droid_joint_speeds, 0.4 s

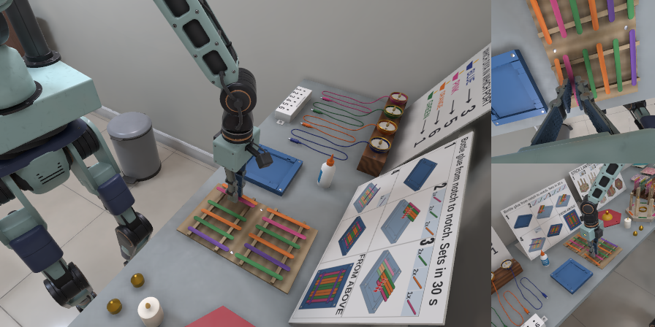R joints -25 50 6 100 -10 31 32, 464 248 47, 0 -1 -100, 10 -99 1, 10. Torso joints 430. Base. Camera 762 -125 606, -42 58 -69, 79 61 3

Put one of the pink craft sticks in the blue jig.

[-0.35, 0.16, 0.00, -0.44, 0.05, 0.28, 0.24, 0.94, 0.000, 0.000, 0.000, 0.000]
